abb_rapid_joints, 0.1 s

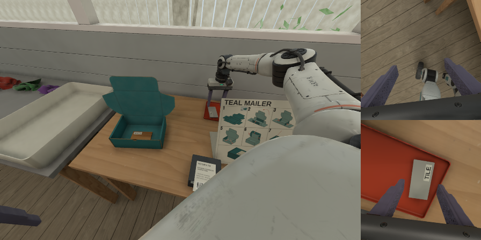R joints 97 58 -121 48 -69 74 22, 503 -584 875, 0 0 -100, 60 80 0, 70. L joints 112 67 -109 128 -82 86 -99, 350 270 972, 0 0 -100, 37 -93 0, 100. Torso joints 376. Base. Head -36 45. Camera 136 -48 1348, 57 -41 -71, -59 -81 0
T_ROB_R: MoveAbsJ [96.8,58.3,-121.5,48.0,-69.3,73.9,22.3], vmax, fine, tool0;
T_ROB_R: g_MoveTo 69.8;
T_ROB_L: MoveAbsJ [112.5,66.8,-108.9,128.2,-82.1,86.0,-98.6], vmax, fine, tool0;
T_ROB_L: g_MoveTo 99.9;
Set_torso [376.0];
Set_base [0.0,0.0,0.0];
Set_head [-35.9,45.0];

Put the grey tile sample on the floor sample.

T_ROB_R: MoveAbsJ [96.2,58.0,-121.4,46.9,-69.3,73.5,22.2], vmax, fine, tool0;
